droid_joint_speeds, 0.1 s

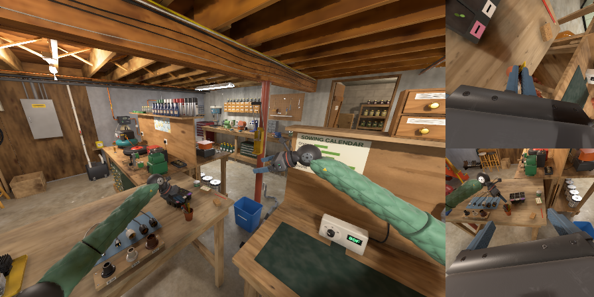R joints 41 66 -21 119 -92 51 -11, 759 -344 406, 66 63 -40, 72 -69 11, 110. L joints 56 22 -44 76 -108 77 12, 978 46 120, 20 -58 -79, -44 -77 46, 8. Torso joints 753. Camera 156 -25 680, 94 -21 -28, -22 -98 0

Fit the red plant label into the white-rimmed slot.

[0.00, 0.00, 0.00, 0.00, 0.00, 0.00, 0.00, 0.00, -0.04, 0.00, -0.02, 0.01, -0.02, -0.04, 0.00, 0.92, 0.000]
